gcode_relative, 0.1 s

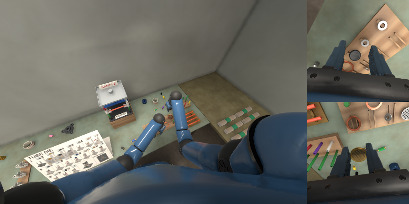R 535 -243 163, 17 -2 -98, -20 98 -6, 35. L 398 -111 77, 2 -2 -100, 72 70 0, 50. Base. Camera 102 -14 902, 58 -11 -81, -19 -98 0

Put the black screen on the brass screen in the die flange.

T1 G91 G1 X5.4 Y-8.9 Z22.9 A-0.2 B-1.7 C-0.9 S23.6
T2 G91 G1 X9.6 Y-9.4 Z-5.7
